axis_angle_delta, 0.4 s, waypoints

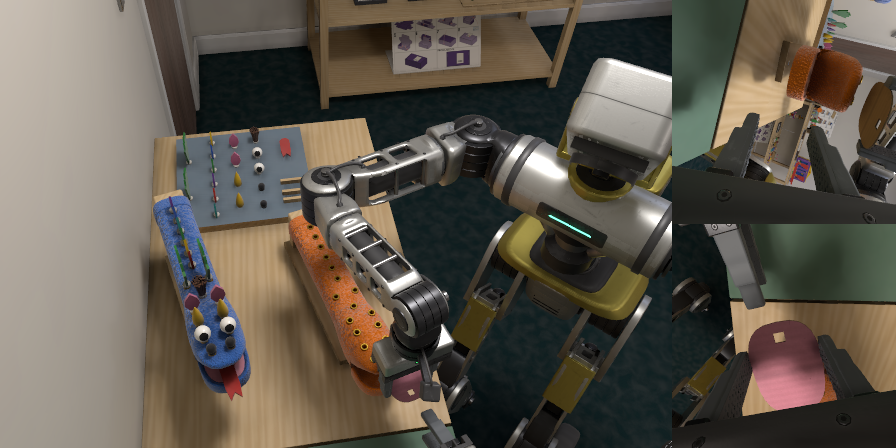R 439 -79 169, -1 -1 -100, 89 -47 -1, 62. L 446 -18 85, -45 -84 -30, -15 -27 95, 46. Base. Camera 887 134 1107, -51 -41 -76, -63 78 1

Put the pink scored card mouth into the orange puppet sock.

right position: 0.6 -0.8 -5.0; rotation: 0.25 -0.83 -0.50 0.9; gripper: 5.8
left position: 2.0 -1.2 -0.2; rotation: 0.89 -0.39 0.22 0.5
base: 0.0 0.0 0.0
